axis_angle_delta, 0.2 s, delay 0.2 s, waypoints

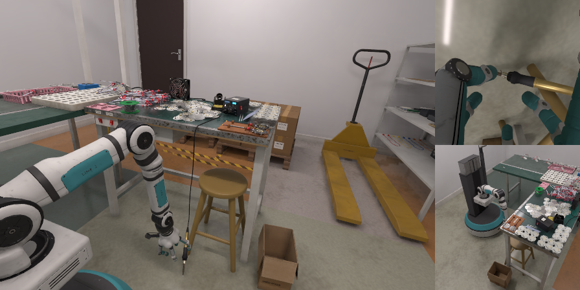R 544 -124 147, 23 -6 -97, 80 -55 23, 77, tips 0 -34 147, 108 -35 132, 17 23 146, -45 61 146, -44 -14 153. Base. Camera -130 -543 1047, 87 29 -39, 34 -94 6

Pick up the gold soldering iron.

position: 1.1 0.0 -0.6; rotation: 0.16 -0.40 -0.90 17.3; gripper: 7.7; thumb: 0.0 -0.1 0.1; index: 0.0 0.0 0.0; middle: 0.0 0.0 0.0; ring: 0.0 0.0 0.0; little: 0.7 0.3 -0.3
base: 0.0 0.0 0.0
